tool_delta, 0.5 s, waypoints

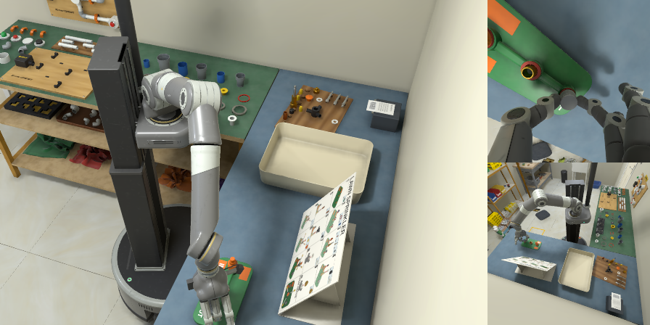R -95 1351 728, 4 99 -11, 30 -12 -95, 26, tips 0 -26 175, 30 98 175, 0 23 178, -30 98 175. Base. Camera 1413, 0 71 70, 100 0 0

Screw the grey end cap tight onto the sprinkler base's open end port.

R500500500500484622485t500515494i500497502m500477491r500497502 B500500500
